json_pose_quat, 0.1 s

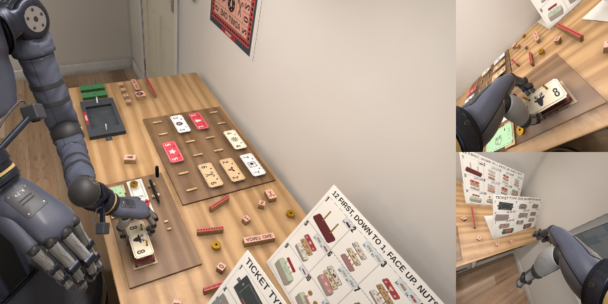R 572 -214 407, 0 0 -100, 100 0 0, 96, tips 15 -12 123, 21 106 124, 4 106 125, -13 107 122, -28 104 102. L 480 81 54, 2 3 -100, -67 -74 -3, 47, tips 14 -14 124, 23 -76 125, 6 -77 126, -10 -43 56, -22 -42 51. Base. Camera 880 -425 882, -24 73 -64, 92 39 10
{"right": {"position": [0.572, -0.214, 0.407], "rotation": [0.000, -0.707, -0.707, 0.000], "gripper": 0.096, "thumb": [0.015, -0.012, 0.123], "index": [0.021, 0.106, 0.124], "middle": [0.004, 0.106, 0.125], "ring": [-0.013, 0.107, 0.122], "little": [-0.028, 0.104, 0.102]}, "left": {"position": [0.480, 0.081, 0.054], "rotation": [0.017, -0.934, 0.357, -0.002], "gripper": 0.047, "thumb": [0.014, -0.014, 0.124], "index": [0.023, -0.076, 0.125], "middle": [0.006, -0.077, 0.126], "ring": [-0.010, -0.043, 0.056], "little": [-0.022, -0.042, 0.051]}, "base": [0.000, 0.000, 0.000]}

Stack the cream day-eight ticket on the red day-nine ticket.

{"left": {"position": [0.480, 0.081, 0.051], "gripper": 0.033, "thumb": [0.015, -0.027, 0.122], "index": [0.024, -0.070, 0.125], "middle": [0.006, -0.071, 0.124], "ring": [-0.010, -0.042, 0.056], "little": [-0.021, -0.042, 0.051]}}
